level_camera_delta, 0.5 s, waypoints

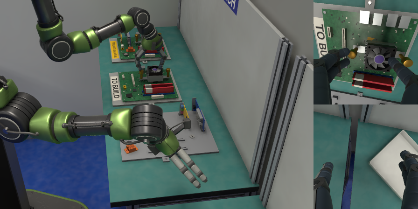R 105 754 763, 61 79 -4, 28 -26 -93, 126, tips 0 -75 146, 12 74 147, -12 74 147. L -17 839 1462, -12 99 0, 98 11 17, 75, tips 0 53 145, 12 -39 146, -12 -39 147. Base. Camera 920, 1 58 81, 100 -2 0

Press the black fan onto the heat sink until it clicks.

R500499500500499501500 L484521493497501508483t500457493i500500500m500501500 B500500500
